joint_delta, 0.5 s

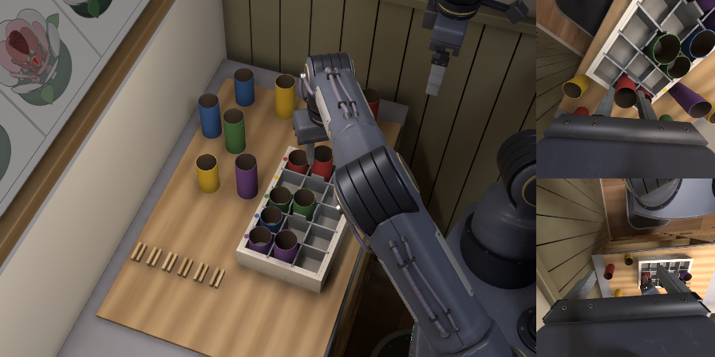R joints -16 -19 -1 104 -20 99 13, 259 -274 331, 0 0 -100, 1 100 0, 110. L joints -40 61 16 66 -28 72 4, 427 -186 113, 0 -1 -100, 85 53 0, 39. Torso joints 500. Base. Camera 235 605 1183, 21 -54 -82, -94 -34 -1

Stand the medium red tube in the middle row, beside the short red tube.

L502508497511497481503495 B500500500
